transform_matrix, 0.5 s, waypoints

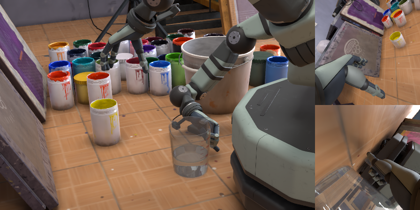R 358 -17 60, -27 89 -37, -92 -36 -19, 0, tips 55 80 66, 19 41 58, 4 42 56, -10 40 54. L 479 195 365, 0 0 -100, -100 0 0, 81, tips 13 10 103, 18 -89 104, 3 -89 105, -11 -90 102. Camera -35 1045 710, 42 -81 -41, -90 -44 -4
right matrix: 0.299 -0.915 -0.270 0.358 -0.285 -0.356 0.890 -0.017 -0.911 -0.190 -0.367 0.060; gripper: 0.000; thumb: 0.055 0.080 0.066; index: 0.019 0.041 0.058; middle: 0.004 0.042 0.056; ring: -0.010 0.040 0.054
left matrix: 0.000 -1.000 -0.002 0.479 -1.000 0.000 -0.001 0.195 0.001 0.002 -1.000 0.365; gripper: 0.081; thumb: 0.013 0.010 0.103; index: 0.018 -0.089 0.104; middle: 0.003 -0.089 0.105; ring: -0.011 -0.090 0.102

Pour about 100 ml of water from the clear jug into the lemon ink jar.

right matrix: 0.335 -0.889 -0.313 0.359 -0.224 -0.397 0.890 -0.017 -0.915 -0.228 -0.332 0.095; thumb: 0.054 0.080 0.067; index: 0.019 0.041 0.056; ring: -0.010 0.040 0.053
left matrix: 0.000 -1.000 -0.001 0.479 -1.000 0.000 0.000 0.195 0.000 0.001 -1.000 0.365
